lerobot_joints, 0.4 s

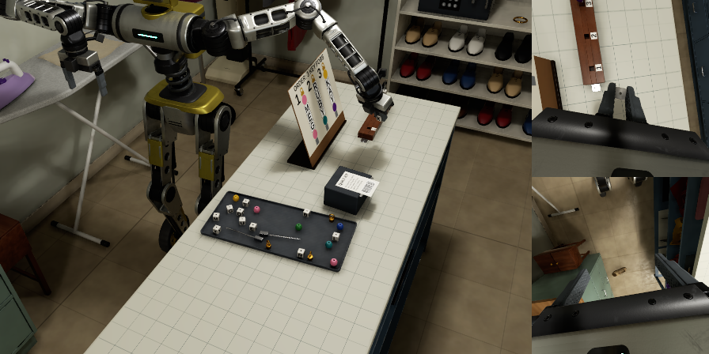R joints 118 29 -95 110 -64 90 -100, 357 -69 332, 0 0 -100, 0 100 0, 110. L joints 71 129 -112 75 -98 65 110, -113 737 133, -45 18 -87, 38 92 0, 17. Torso joints 472. Base. Camera 1378 1019 1113, -69 -34 -64, -41 91 -4
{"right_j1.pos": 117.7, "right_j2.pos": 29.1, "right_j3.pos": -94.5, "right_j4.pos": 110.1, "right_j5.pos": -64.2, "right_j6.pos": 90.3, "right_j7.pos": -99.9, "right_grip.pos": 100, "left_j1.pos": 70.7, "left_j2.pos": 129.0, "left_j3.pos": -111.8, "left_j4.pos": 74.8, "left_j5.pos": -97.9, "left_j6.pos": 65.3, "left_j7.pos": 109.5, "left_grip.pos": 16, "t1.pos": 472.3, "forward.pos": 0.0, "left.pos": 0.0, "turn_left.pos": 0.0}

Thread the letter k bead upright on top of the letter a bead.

{"right_j1.pos": 117.6, "right_j2.pos": 29.1, "right_j3.pos": -94.6, "right_j4.pos": 110.2, "right_j5.pos": -64.3, "right_j6.pos": 90.3, "right_j7.pos": -99.9, "right_grip.pos": 100, "left_j1.pos": 73.8, "left_j2.pos": 134.1, "left_j3.pos": -118.2, "left_j4.pos": 67.4, "left_j5.pos": -97.8, "left_j6.pos": 65.8, "left_j7.pos": 109.1, "left_grip.pos": 10, "t1.pos": 473.0, "forward.pos": 0.0, "left.pos": 0.0, "turn_left.pos": 0.0}
